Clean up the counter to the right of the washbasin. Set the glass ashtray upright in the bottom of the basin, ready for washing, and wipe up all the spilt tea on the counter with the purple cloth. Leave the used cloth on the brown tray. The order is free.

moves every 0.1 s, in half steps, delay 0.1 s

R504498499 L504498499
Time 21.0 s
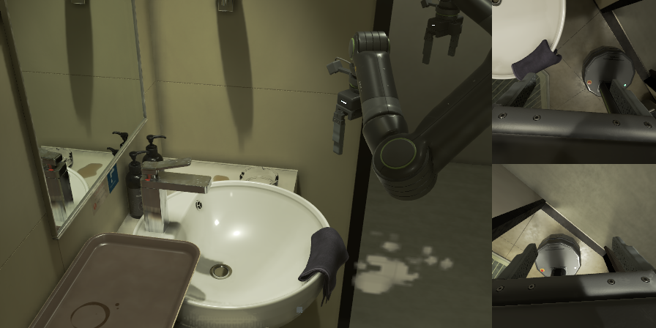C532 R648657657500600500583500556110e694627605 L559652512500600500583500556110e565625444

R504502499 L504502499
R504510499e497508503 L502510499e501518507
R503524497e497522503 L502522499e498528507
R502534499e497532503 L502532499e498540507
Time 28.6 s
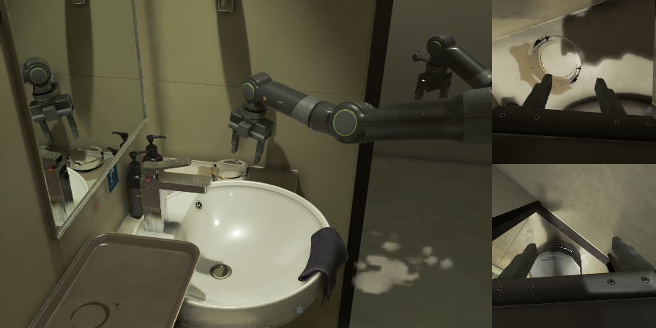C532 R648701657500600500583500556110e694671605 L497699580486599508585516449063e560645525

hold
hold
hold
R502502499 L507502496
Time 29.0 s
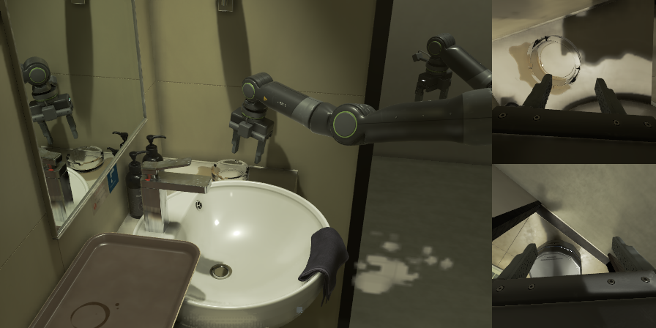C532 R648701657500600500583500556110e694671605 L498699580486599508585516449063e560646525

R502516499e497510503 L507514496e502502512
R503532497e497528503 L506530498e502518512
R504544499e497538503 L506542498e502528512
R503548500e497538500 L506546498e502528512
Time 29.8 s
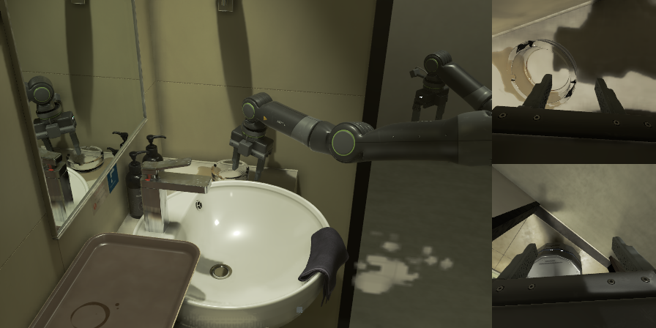C532 R648718657500600500583500556110e694686604 L498717580486599508585516449063e560660525

R502522499e495528507 L505520496e498526507
L505504496
hold
hold
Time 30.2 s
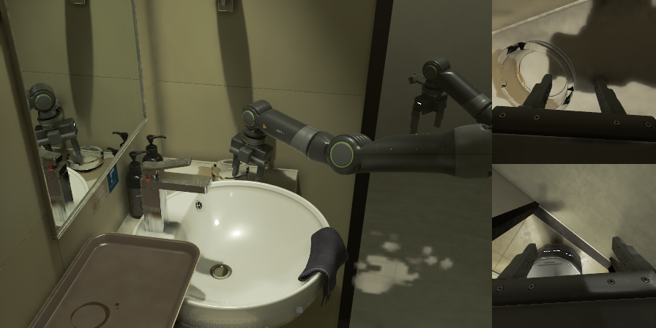C532 R648720657500600500583500556110e694690605 L498718580486599509585517449063e560665525

hold
hold
L506498498500500500493
hold
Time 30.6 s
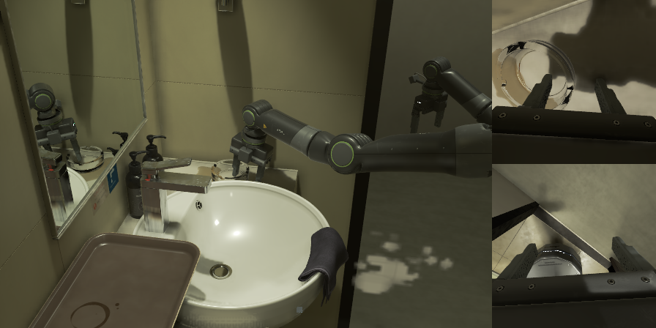C532 R648720657500600500583500556110e694690605 L498718580486599508585516449063e560665525

hold
hold
L505498496500500500493
hold
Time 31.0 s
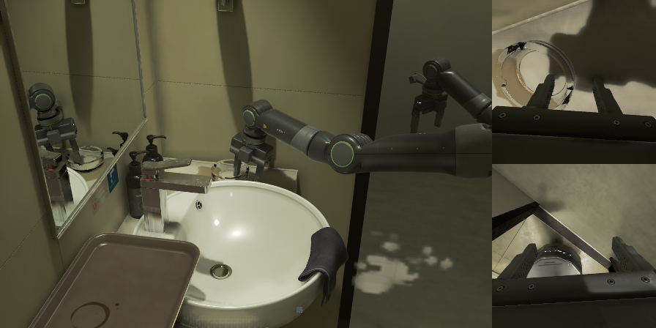C532 R648720657500600500583500556110e694690605 L498719579486599508585516449050e560665525

L506496498500500500493
hold
L507496496500500500493
hold
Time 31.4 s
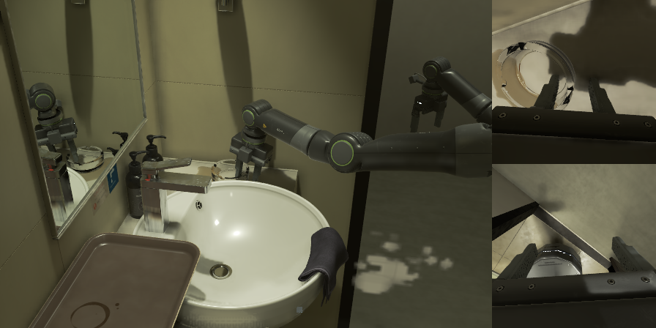C532 R648720657500600500583500556110e694690605 L498718580486599508585516449036e560664525

L505498496500500500493
hold
L505496496501500502493
hold
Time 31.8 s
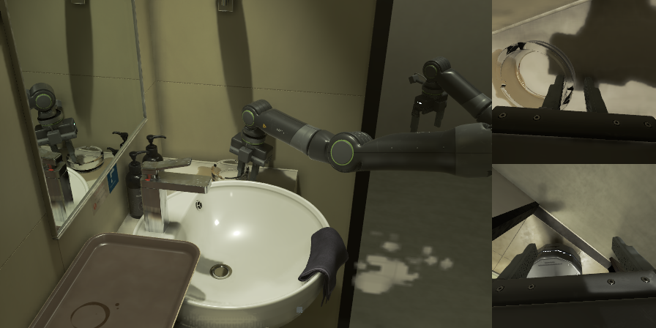C532 R648720657500600500583500556110e694690605 L498718580486599509585516449022e560665525

L506496495500500500493
hold
L506498498500500500494
L506498498
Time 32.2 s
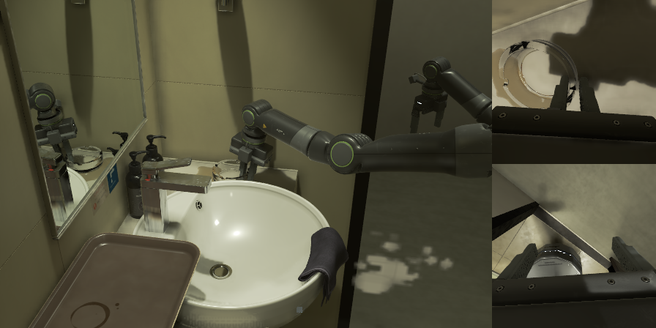C532 R648720657500600500583500556110e694690605 L498718579486599508585516449012e560664525

L506498498500500500496
hold
hold
hold
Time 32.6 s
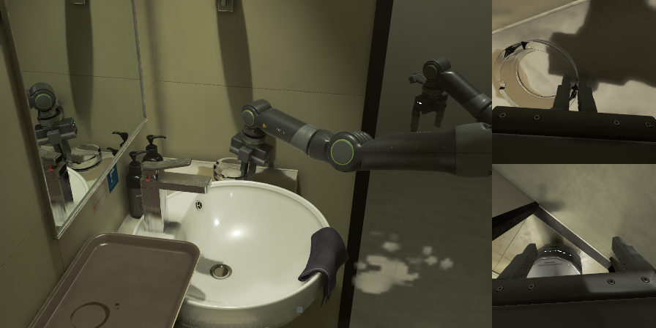C532 R648720657500600500583500556110e694690605 L498718579487599508585515449010e560664525

R502496499 L506496498500500503497
R502484499e497480503 L506484498500500503497e502482506
R502468499e497464503 L503466497501500502497e502460506
R504454499e495454504 L503446497503500503497e500450506
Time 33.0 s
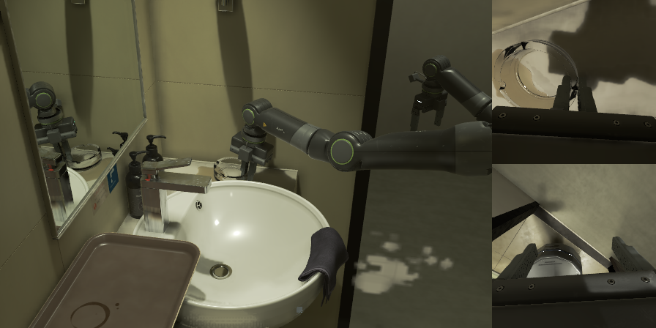C532 R647716657500600500583500556110e694687605 L498716580487599508585515449010e560661525

R506446498e497450505 L506438495501500502497e498450504
R503450497e495452504 L507444496501500502497e500450506
R502458499e495454504 L506452498501500502497e501450507
R503462500e497454503 L506456498501500502497e502450509
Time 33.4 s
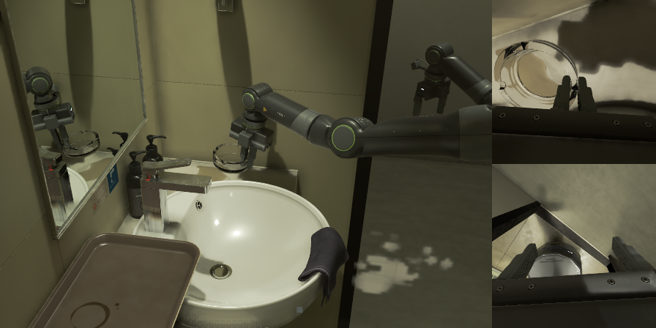C532 R648706657500600500583500556110e693677605 L498704579487599508585516449010e560652525

R504464499e497454500 L504460499501500502497e502448509
R503476497e497464500 L505472496501500502497e503456510
R503492497 L507486496501500502497
L506496498501500502497
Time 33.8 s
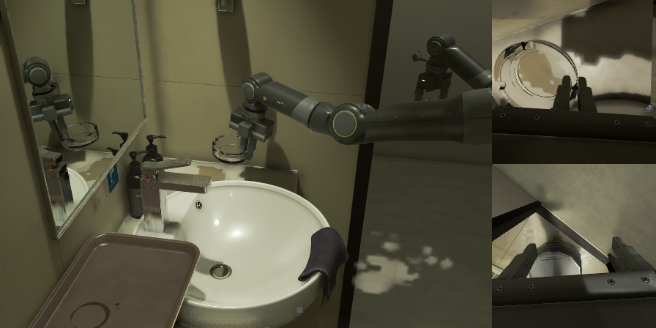C532 R648701657500600500583500556110e694671605 L498699579487599508585516449010e560646525

hold
L503492497500500503497
hold
L508490494500498500500
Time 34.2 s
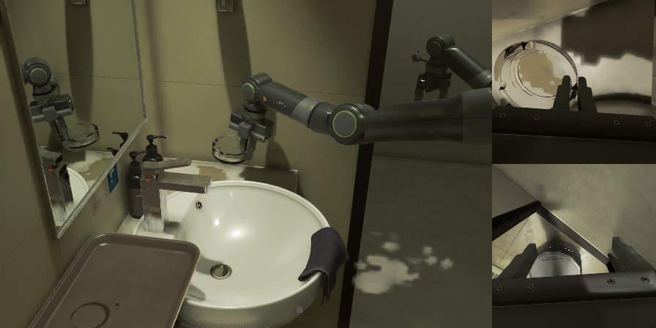C532 R648701657500600500583500556110e694671605 L498700579486599508585516449010e560646525

L511486488500496497500
L513480478498492494500
L518474466495488491500
L521468453494482487500
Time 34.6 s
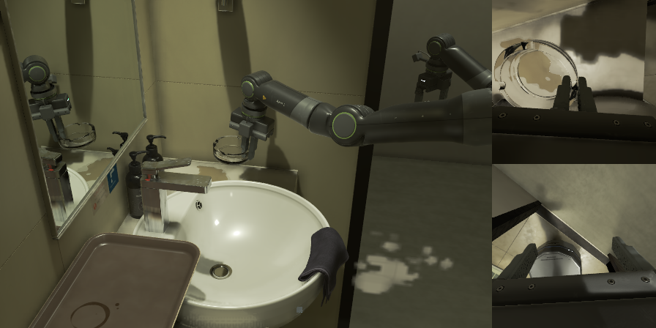C532 R648701657500600500583500556110e694671605 L500696574492600504589509455010e559647522

L520468441494474487500
L520474431497470490500
L516480423498468494500
L511488420500466497500
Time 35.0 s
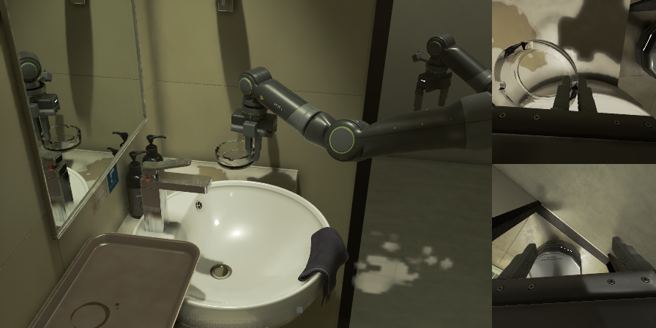C532 R648701657500600500583500556110e694671605 L503692561499600500596501474010e556653511

L509492418500464500497
L508496420500464500497
L506500421500464500497
L503506421500462500497
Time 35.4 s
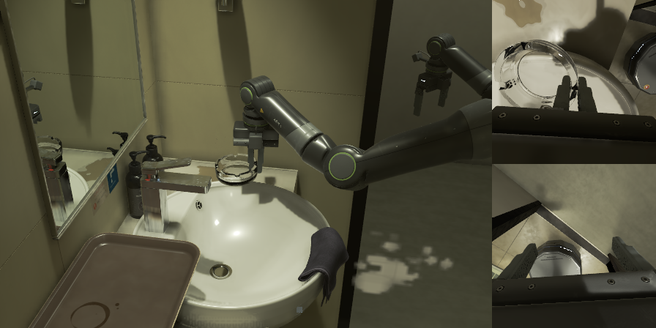C532 R648701657500600500583500556110e694671605 L504692544499600500600501501010e553659493

L502512422500464500497
L500516423501464502497
L499518425501464502497
L497522426500466500497
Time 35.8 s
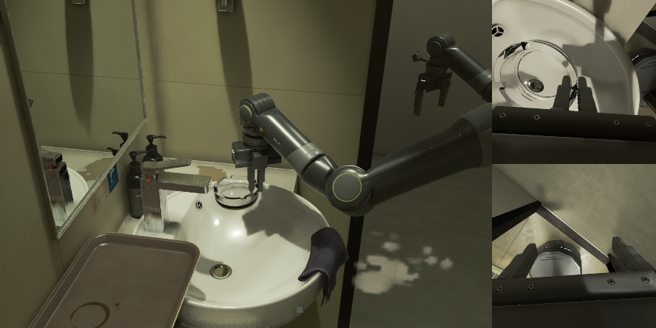C532 R648701657500600500583500556110e694671605 L503696527499600501596501529010e553661475

L499530428500468500497
L497542432498472501497
L495556436498476501497
L497564444498482501497
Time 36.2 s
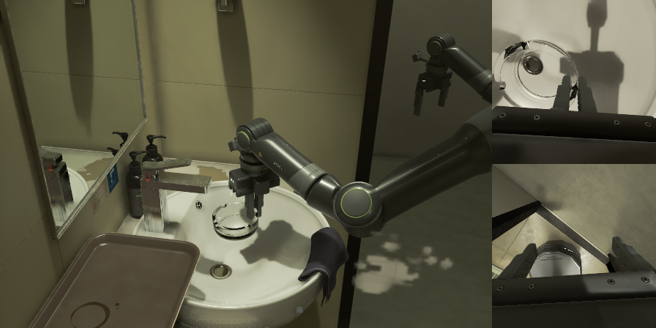C532 R648701657500600500583500556110e694671605 L502707512500600500587500549010e555662462

L498566454500486503500
L498558470500490503497
L501544483498494501497
L503530492
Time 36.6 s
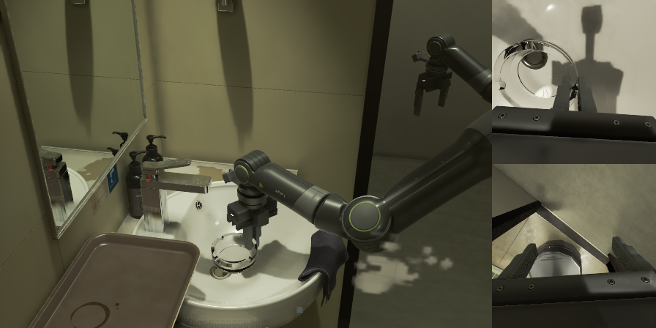C532 R648701657500600500583500556110e694671605 L501720505500600500583500556010e558666458

L503518497
L503508497
hold
hold
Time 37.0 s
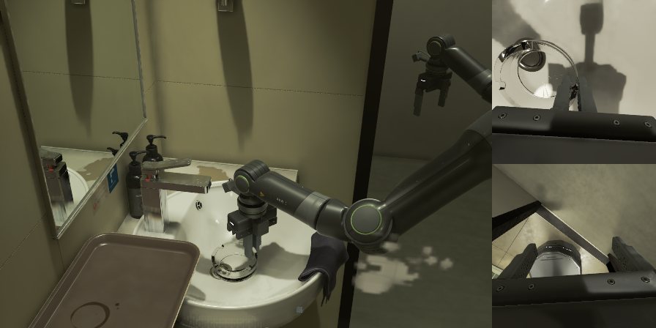C532 R648701657500600500583500556110e694671605 L501724505500600500583500556010e559667458

L503494500
hold
hold
hold
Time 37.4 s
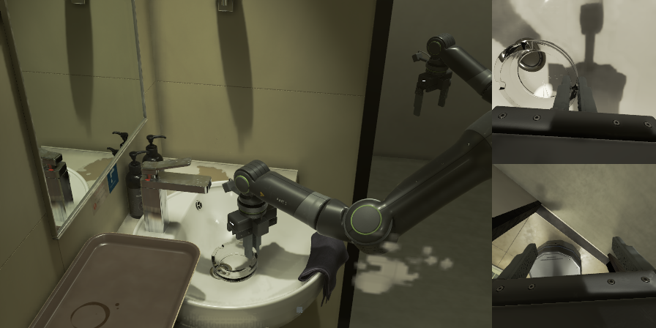C532 R648701657500600500583500556110e694671605 L501724505500600500583500556010e559667459

L500494500
L498494501
hold
hold
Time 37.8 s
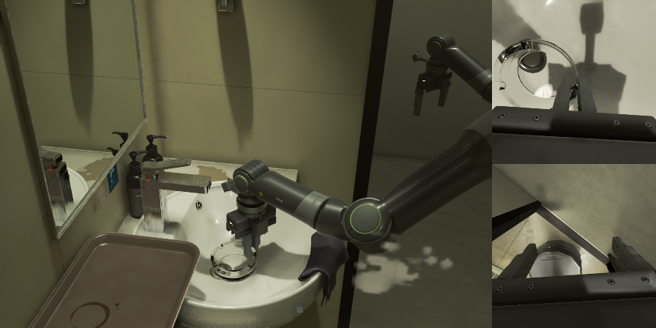C532 R648701657500600500583500556110e694671605 L500724505500600500583500556010e559667459

hold
L504496499
L504502499
L503506500
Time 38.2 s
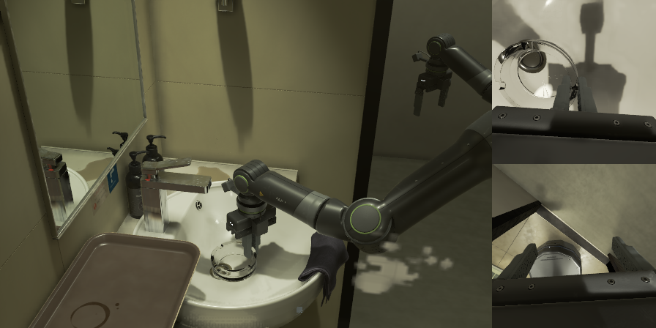C532 R648701657500600500583500556110e694671605 L501724505500600500583500556010e559668459

L502506499
L502504499
L503506497
L504506499
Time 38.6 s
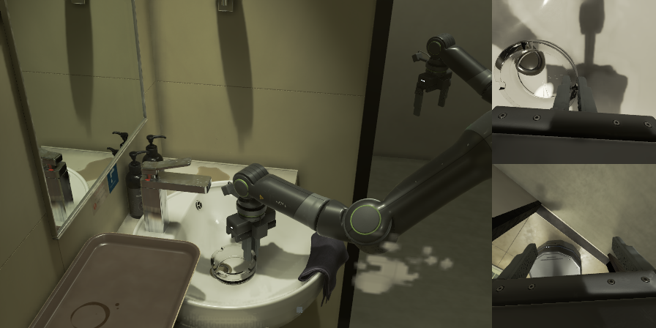C532 R648701657500600500583500556110e694671605 L500727505500600500583500556010e559669460

L504506499
L503494500
hold
hold
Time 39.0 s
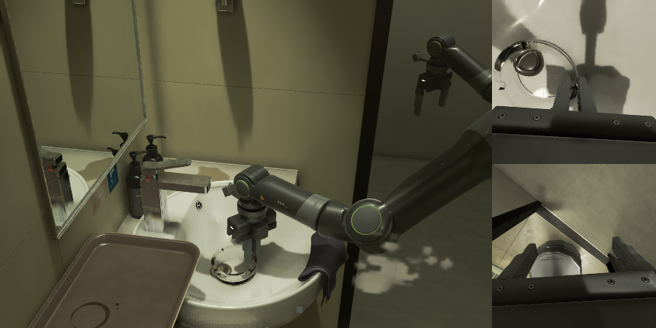C532 R648701657500600500583500556110e694671605 L500727505500600500583500556010e559669460

L503494497
hold
hold
L503496500500500500526
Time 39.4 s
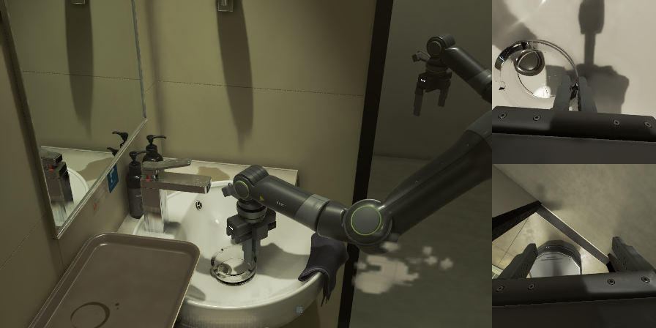C532 R648701657500600500583500556110e694671605 L501727505500600500583500556010e559669460

hold
hold
hold
hold
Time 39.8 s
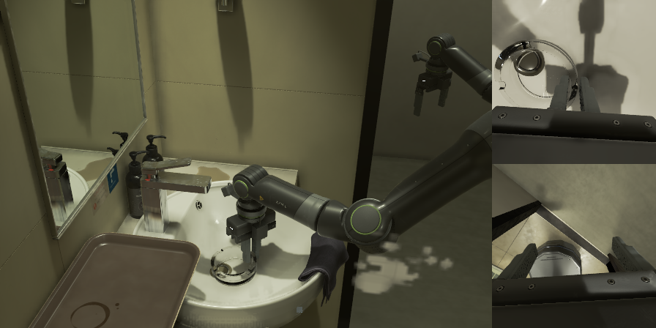C532 R648701657500600500583500556110e694671605 L500727505500600500583500556036e559669461

hold
L503494497
L503482497
L507466496500496500504
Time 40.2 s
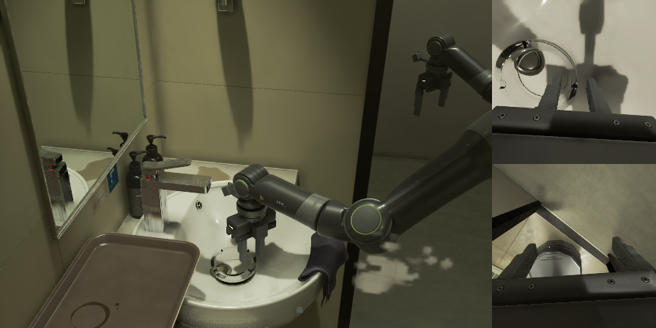C532 R648701657500600500583500556110e694671605 L500726505500600500583500556036e559668460

L519448492499490498500
L532436486496484495514
L547430478496478493500
L556430473495470491510
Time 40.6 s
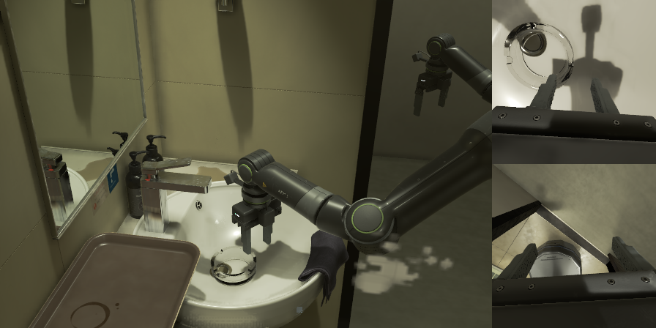C532 R648701657500600500583500556110e694671605 L507713502503600498576499565050e558662452

L563432470492466488500
L568434469492464488509
L571438469492464488500
L574446466494464487505
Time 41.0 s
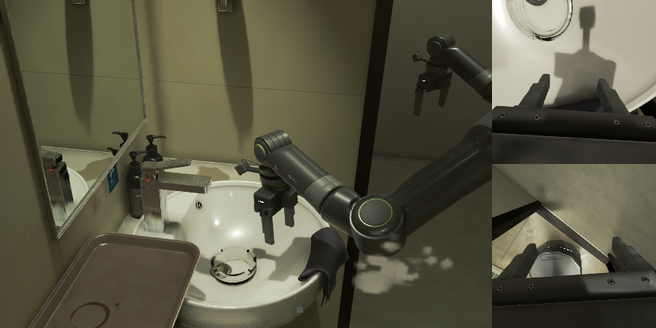C532 R648701657500600500583500556110e694671605 L521699496511599494556499583069e557651439

L580462464494464487500
L581476462492464488500
L576490466494468490500
L565498471495474491500
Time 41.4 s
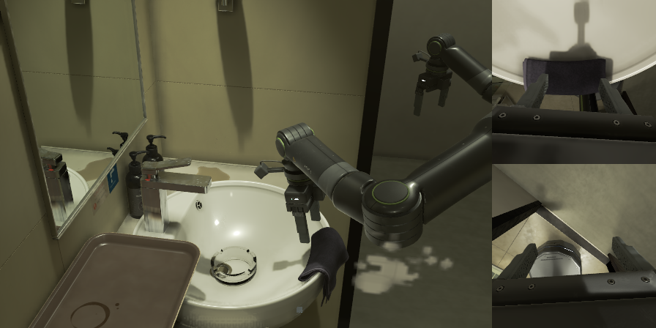C532 R648701657500600500583500556110e694671605 L537694488521598493533500594074e559634426

L547502478498482494500
L528500487499490496500
L513498494500496497500
hold
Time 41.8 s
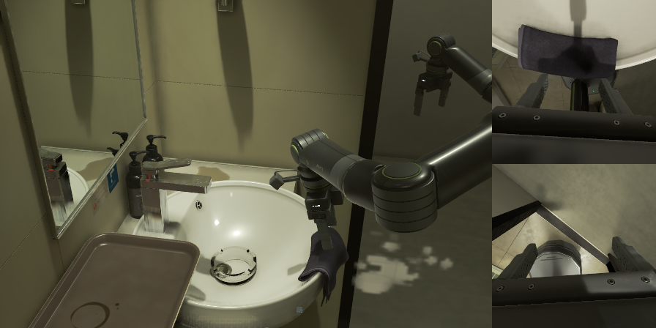C532 R648701657500600500583500556110e694671605 L544694485525597494524500597074e560625423

L503498497
hold
hold
hold
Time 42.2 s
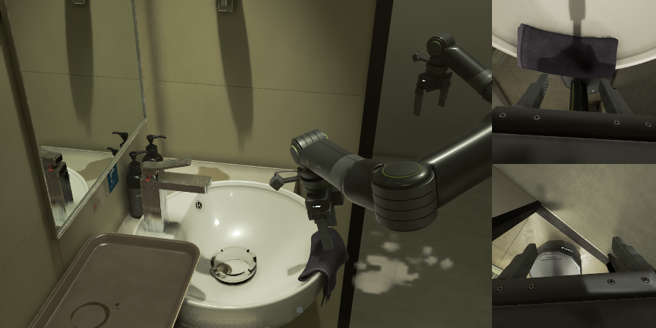C532 R648701657500600500583500556110e694671605 L544694485525597494524500597074e560625423

hold
L505498496
hold
hold
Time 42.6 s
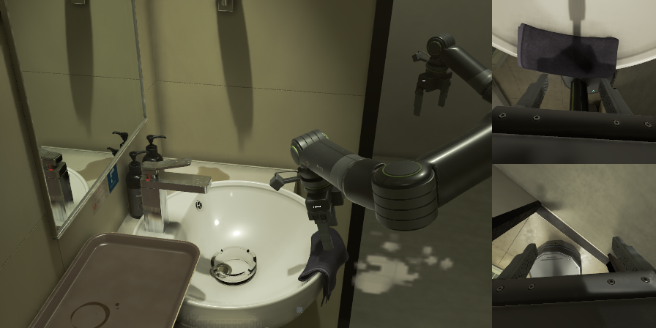C532 R648701657500600500583500556110e694671605 L544695485525597494524500597074e560625423

hold
L503506500
L503518500
L504522502
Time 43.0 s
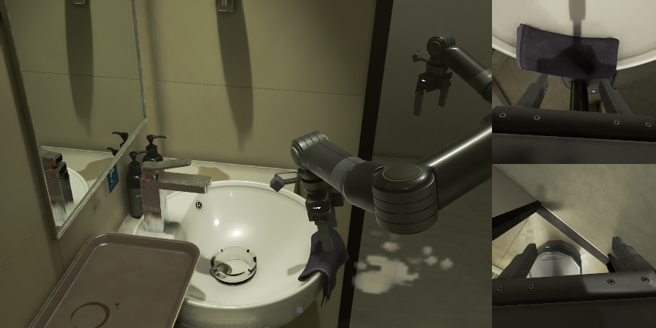C532 R648701657500600500583500556110e694671605 L544697485525597494524500597074e560629423

L504520502
L504516502
L504510499
L504506499
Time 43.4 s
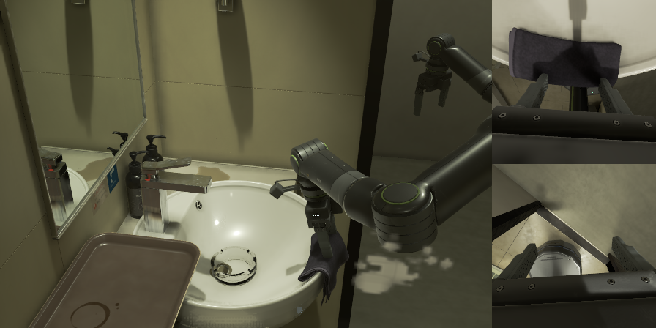C532 R648701657500600500583500556110e694671605 L544701486525597494524500597074e561636423

L503504497
hold
L503502497500500500490
hold
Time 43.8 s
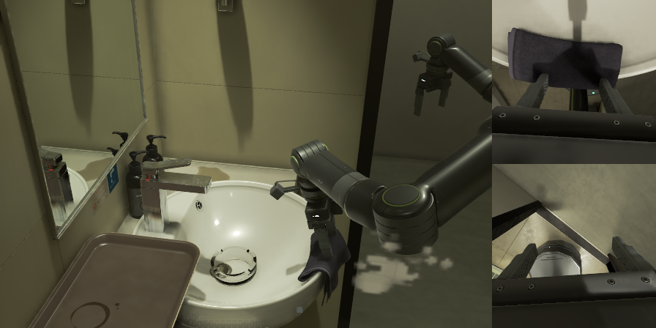C532 R648701657500600500583500556110e694671605 L544701486525597494524500597074e561636423

L502502496500498500490
L503502495
L503502495
L503502495500500500490
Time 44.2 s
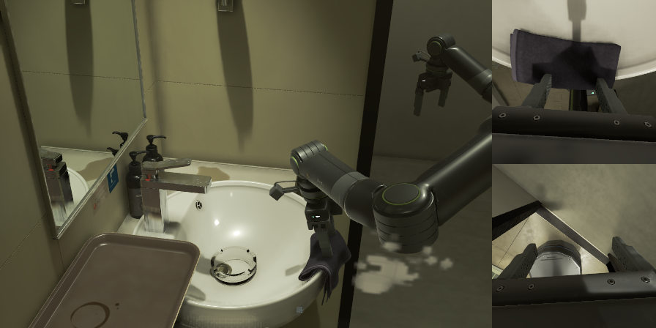C532 R648701657500600500583500556110e693671605 L544701486525597494524500597064e561636423

L503502495500500500490
L505502493500500500490
L503502492500500500490
L503502495500500500490
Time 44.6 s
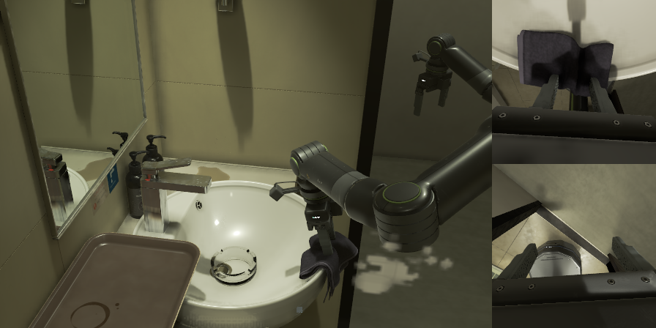C532 R648701657500600500583500556110e693671605 L544701485525597494524500597038e561634423

L503502495498500501490
L503502495500500500490
L503502495500500500490
L503502495500500500490
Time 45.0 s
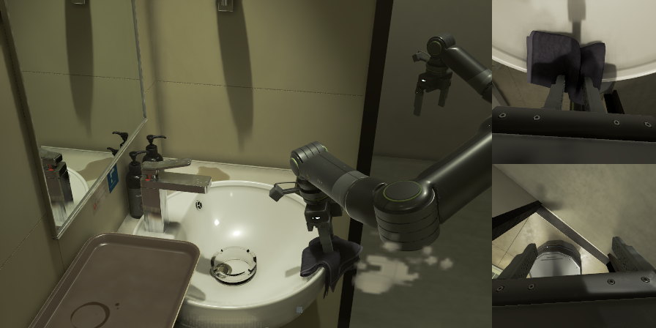C532 R648701657500600500583500556110e693671605 L543701484525597494524500597025e561634422

L505502496500500500490
L505502496500500500491
L505502496500500500492
L505502496500498500494
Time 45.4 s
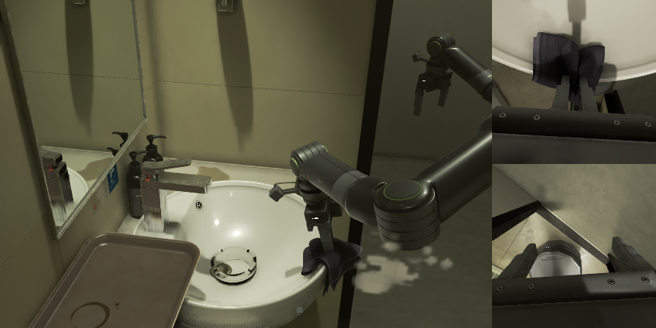C532 R648701657500600500583500556110e693671605 L543701484525597494524500597012e561633422

L505502496500498500494
L505502496500500500494
hold
hold
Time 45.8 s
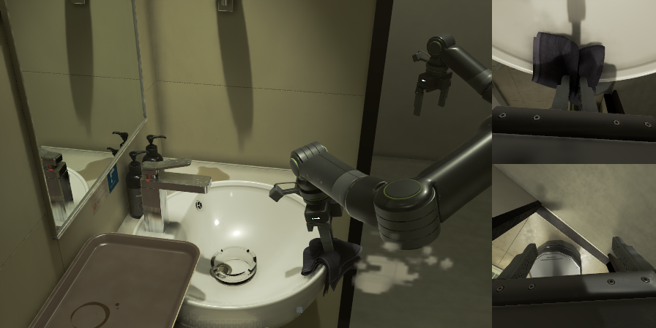C532 R648701657500600500583500556110e694671605 L543701484525597494524500597011e561633422

hold
hold
hold
hold
